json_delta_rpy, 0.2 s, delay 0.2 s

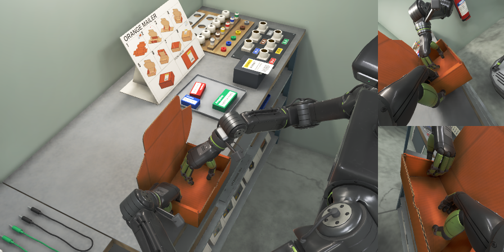R 462 -34 837, 0 1 -100, 74 67 0, 43, tips 15 16 124, 21 75 125, 4 75 125, -12 77 122, -27 78 109. L 476 124 855, 0 -16 -99, 0 99 -16, 4, tips 15 -41 121, 21 -60 124, 4 -61 123, -12 -62 120, -27 -63 109. Base. Camera 119 696 1797, 34 -66 -67, -89 -46 0

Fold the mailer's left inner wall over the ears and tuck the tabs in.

{"right": {"position": {"x": -0.1, "y": 0.0, "z": 11.4}, "grip": 0.40}, "left": {"grip": 0.00, "thumb": {"thumb_x": -0.1, "thumb_y": 1.1, "thumb_z": 0.6}}}
